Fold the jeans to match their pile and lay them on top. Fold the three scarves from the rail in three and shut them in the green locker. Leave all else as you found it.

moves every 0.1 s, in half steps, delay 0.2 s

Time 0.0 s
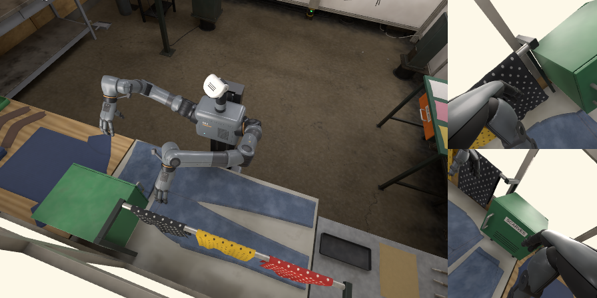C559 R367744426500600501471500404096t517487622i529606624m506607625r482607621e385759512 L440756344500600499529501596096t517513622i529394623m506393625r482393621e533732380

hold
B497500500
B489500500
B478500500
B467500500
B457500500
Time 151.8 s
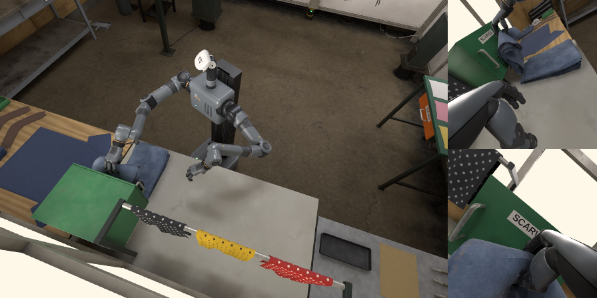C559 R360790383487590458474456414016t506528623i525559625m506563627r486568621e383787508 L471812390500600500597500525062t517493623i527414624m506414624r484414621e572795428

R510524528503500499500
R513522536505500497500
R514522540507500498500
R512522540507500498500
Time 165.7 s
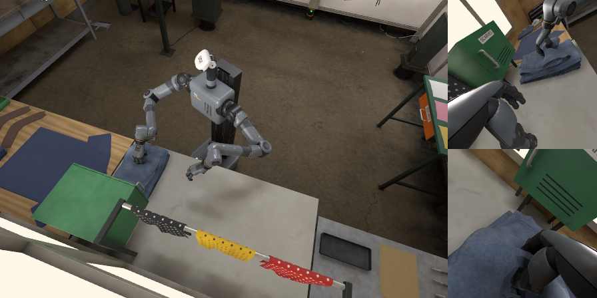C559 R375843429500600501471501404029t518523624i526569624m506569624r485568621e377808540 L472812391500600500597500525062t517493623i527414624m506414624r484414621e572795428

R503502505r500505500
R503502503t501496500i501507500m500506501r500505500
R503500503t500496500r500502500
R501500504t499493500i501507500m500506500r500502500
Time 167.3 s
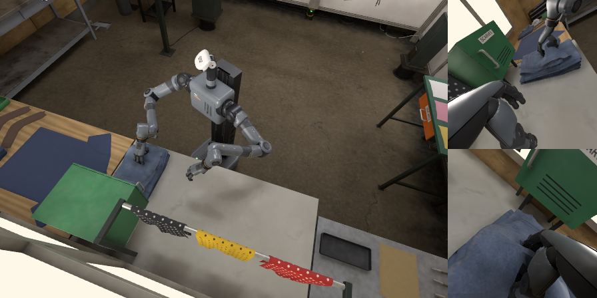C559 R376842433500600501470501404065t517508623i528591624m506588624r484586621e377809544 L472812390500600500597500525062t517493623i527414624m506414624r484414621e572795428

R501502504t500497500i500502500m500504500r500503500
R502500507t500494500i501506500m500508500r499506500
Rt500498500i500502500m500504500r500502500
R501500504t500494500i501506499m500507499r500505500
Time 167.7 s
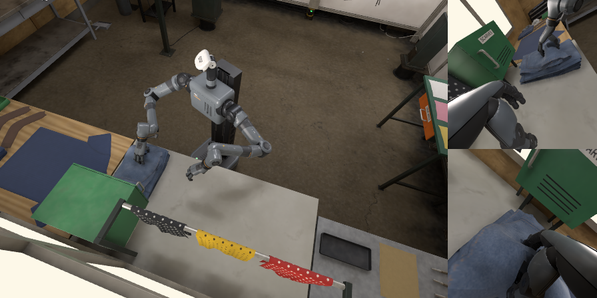C559 R377842434500600501471501404076t516503623i528595625m506594625r483591621e377809545 L472812390500600500597500525062t517493623i527414624m506414624r484414621e572795428

R503502505t500497500i500502500m500501500r500502500
R503502505t500494500i501506499m500502500r499506500
R501500504t501498500i500502500m500498500r500502500
R501500504t501495500i501505499m500503500r499506500
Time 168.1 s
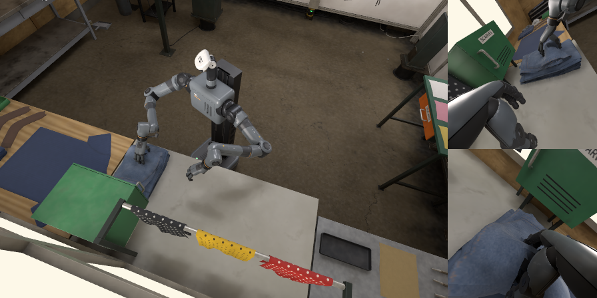C559 R377843435500600501470501404086t516497623i529600624m506599624r483596621e377809546 L472812390500600500597500525062t517493623i527414624m506414624r484414621e572795428

R503500505t500499500i500502500m500501500r500502500
R502500507t500495499i501505498m500506500r499506500
Rt500499500i500501500m500502501r500501500
R503500505t500494498i500504498m500507500r499506500
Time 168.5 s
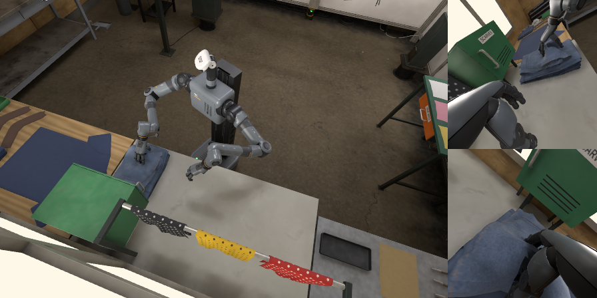C559 R378842436500600501471501404094t517493624i529605624m506602624r483601621e377809547 L472812390500600500597500525062t517493623i527414624m506414624r484414621e572795428

R503502505t500496499i500501499m500506500r500504500
R500502506i500499500
R500500506i500497501
R503500505i499494502
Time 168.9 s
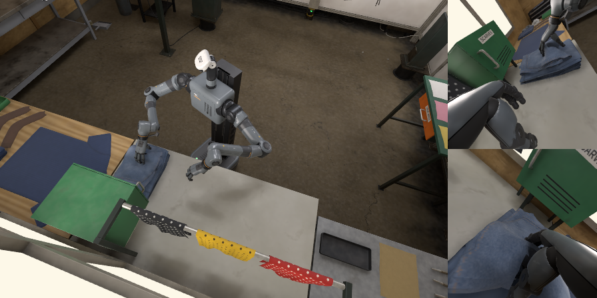C559 R378842437500600501471501404096t517488622i529608622m506609624r482607621e377809549 L472812390500600500597500525062t517493623i527414624m506414624r484414621e572795428

R503500505i499493503m500499500
R501500504i499491503m500498500
Ri499490503m500497500
Ri499490502
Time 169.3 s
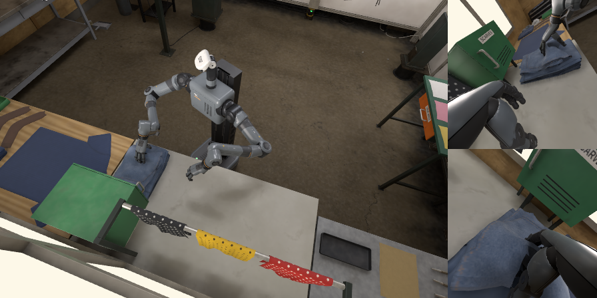C559 R378842438500600501470501404096t517487622i529606623m506610624r482607621e377809550 L472812390500600500597500525062t517493623i527414624m506414624r484414621e572795428

Ri499491502
Ri499491502
Ri499492502
Ri499491502
Ri499491502
Ri499491502
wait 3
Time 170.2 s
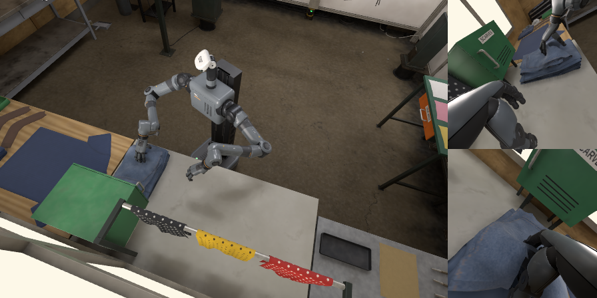C559 R378842438500600501470501404096t517487622i528598626m506607624r482607621e377809550 L472812390500600500597500525062t517493623i527414624m506414624r484414621e572795428

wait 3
R500492500t500502501i499495502m500497500r500497500
R501480498t500508502i500501500m500491500r501491500
R501468498t500511501i500503499m500487500r501488500
R498460499498500499500t500510501i500504499m500487500r501489500
R499458502493500502500t500512500m500488500r501488500
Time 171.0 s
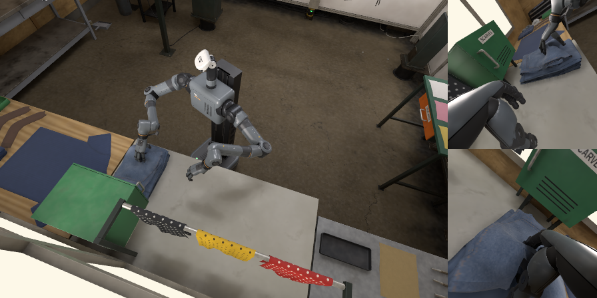C559 R378840438500600501470501404095t517490623i528597626m506604624r482604621e376808549 L472812390500600500597500525062t517493623i527414624m506414624r484414621e572795428

R501464509491500503500t500504500i500498500m500499500r500496500
R506468521486500504500t501517501i499487501m500497500r500498500
R508472532482500504500t500503500i500497500m500496500r500497500
R510478539484500505500t500503500i500495499m500495500
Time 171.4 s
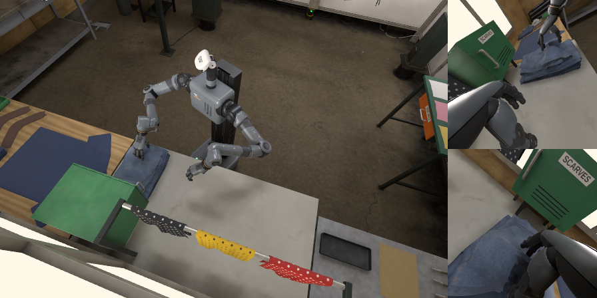C559 R378832438499600497470497405076t517503624i529601625m506590624r484590621e375806551 L472812390500600500597500525062t517493623i527414624m506414624r484414621e572795428

R511484537488500504500i499494499
R509490530491500503500t500510499i500496500m500498500r500499500
R506494521493500502500t501527496i499490501m500492499r500499500
R503498511t500498500i500498500m500499500
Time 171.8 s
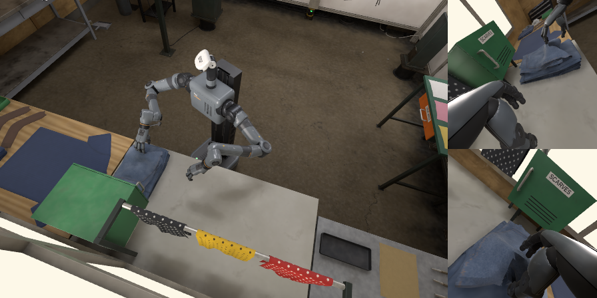C559 R380827446495599485471484406065t517508624i528591625m506587624r484587621e376807562 L472812391500600500597500525062t517493623i527414624m506414624r484414621e572795428

Ri500498499
Rm500504501
hold
Rm500501500
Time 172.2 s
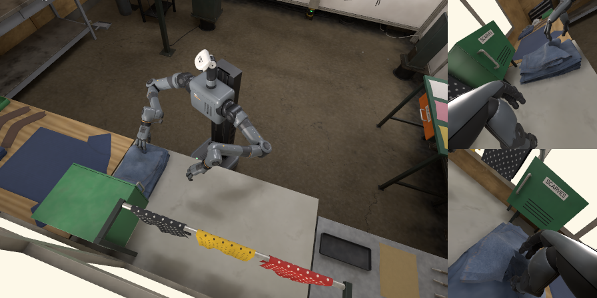C559 R381826448494598482471481406054t517515624i527586625m506584624r484587621e377807567 L472812390500600500597500525062t517493623i527414624m506414624r484414621e572795428

hold
R500502500
hold
hold
hold
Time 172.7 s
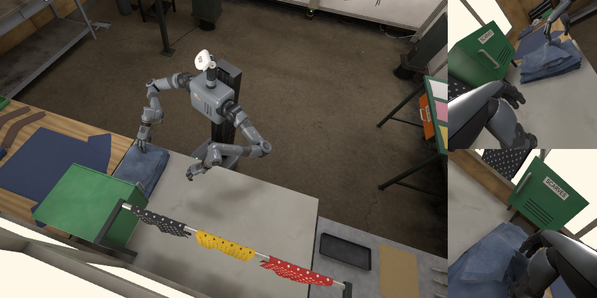C559 R381826448494598482471481406062t517508624i527586625m506586625r484586621e377807566 L472812390500600500597500525062t517493623i527414624m506414624r484414621e572795428

R496500501500498500500t500504500i499494500m500494500r500495500 L487502508500498500500t500493500i499507500m500505500r500505500
R489500503500496500500t500510500i499488500m500489500r501489500 L470502520500496500500t500488500i499512500m500511500r501511500
R482502504503492499500t500511500i499488500m500488500r501488500 L453504529500494500500t500488500i499513500m500512500r501512500
R477502507503490499500t500510500i499488500m500488500r501488500 L439508537500492500500t500489500i499512500m500511500r501512500
R477500507503492499500t500510500i499488500m500488500r501488500 L434510539500492500500t500491500i499511500m500511500r501513500
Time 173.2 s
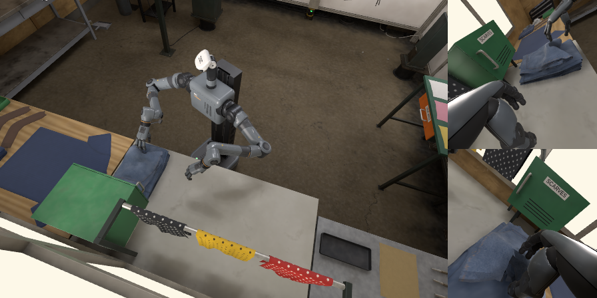C559 R380826448494598482473481406054t517511624i527581625m506581625r484582621e377806567 L469812392500600500596500526052t517488624i527420624m506418624r484418621e571795427

R477500505504492499500t500510500i499488500m500488500r501488500 L436510542500492500500t500491500i499511500m500511500r501513500
R479502506504490501500t500510500i499489500m500489500r501489500 L438512543500492500500t500491500i499510500m500511500r501508500
R479502506502490501500t500511500i499495500m500495500r501494500 L438512541499492502500t500490500i500505500m500504500r501506499
R479502506503490499500t500504500i500496500m500496500r500496500 L438514541499492502500t500497500i500503500m500504500
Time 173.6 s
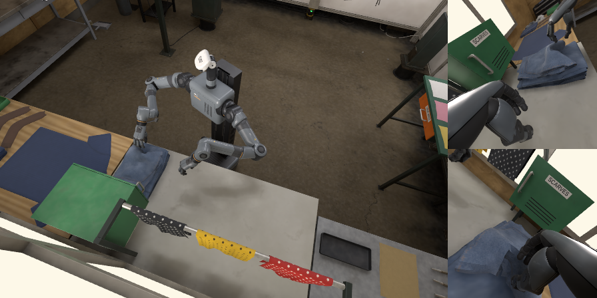C559 R375826450496599484479484404026t517523624i525566625m506566625r486567621e376803569 L455814401501600500595499532026t517475624i525434625m506432624r486434622e563794421

R480502504504492499500t500505500 L439514543500492500500t500496500m500503500
R482504503504492499500t500504498i500496499m500497499 L440516541500492500500t500498499i500503499m500501500r500501500
R482504503503490499500t500503500i500499500m500499500 L440516541500492500500t501490497i499507498m500503499
R482504504503490499500t500501500i500501500 L442516542500492500500t500498500i500501500m500500501
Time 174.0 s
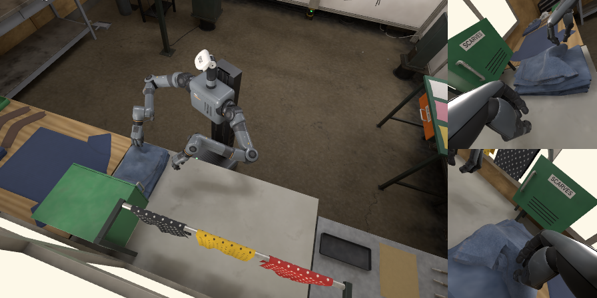C559 R371827451498599487486486402012t517532624i525560625m506560625r486560621e375800570 L441817410500600500592500538012t517468624i525440625m506439624r486440621e549799416

R484504505503490499500m500501500 L441516544499494502500t501493498i500502499m500502499
R484504503504490499500i500501500 L441518544499492502500t501490497i500504499m500503499
R485504501504490501500 L444520543500492500500t500503501i500498501m500501500
R485508501504490501500 L444522541500492500500m500499501
